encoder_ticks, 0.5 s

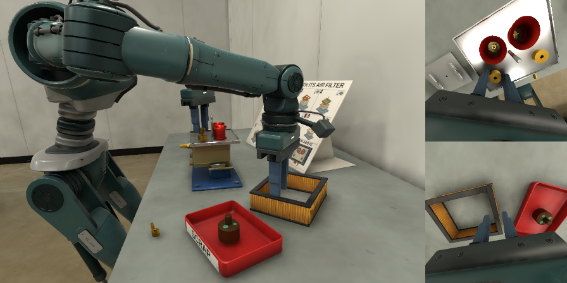R joints 79 57 -92 82 -94 78 -115, 503 -368 71, -1 1 -100, -64 -77 0, 26. L joints 94 4 -98 99 -88 81 -126, 358 -69 145, 1 -1 -100, -65 -76 0, 31. Torso joints 403. Base. Camera 342 -826 295, 6 97 -25, 100 -8 -5
2950,2698,998,2982,983,2940,739,26,3118,2094,930,3176,1049,2967,620,31,403,0,0,2048

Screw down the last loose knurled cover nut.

2953,2700,999,2984,984,2943,740,26,3144,2086,910,3172,1072,2954,1401,31,400,0,0,2048
